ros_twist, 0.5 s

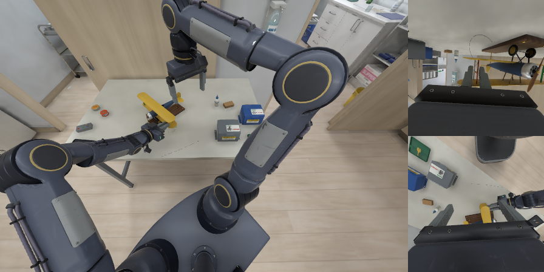R 393 -269 355, 0 0 -100, 0 100 0, 110. L 552 -193 88, 35 -87 -35, 93 38 0, 14. Camera 30 -47 673, 45 -37 -81, -63 -78 0

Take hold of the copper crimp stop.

right_twist: {linear: {x: 0.000, y: 0.000, z: 0.000}, angular: {x: 0.00, y: 0.00, z: 0.00}}
right_gripper: {position: 0.110}
left_twist: {linear: {x: 0.002, y: 0.000, z: -0.002}, angular: {x: -0.01, y: -0.01, z: 0.00}}
left_gripper: {position: 0.000}
